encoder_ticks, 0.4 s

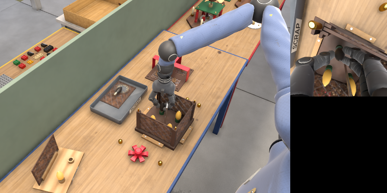R joints 117 49 -128 115 -68 9 -57, 686 -338 83, -1 0 -100, -88 -47 0, 17, tips 0 -21 176, 15 19 178, -15 19 178. Torso joints 636. Base. Camera 172 504 1161, 41 -56 -72, -79 -61 2
3381,2610,592,3352,1276,2150,1402,17,0,-21,176,15,19,178,-15,19,178,636,0,0,2048

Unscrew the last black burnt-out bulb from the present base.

3383,2610,593,3352,1275,2152,1402,23,0,-23,176,15,23,178,-15,22,178,636,0,0,2048
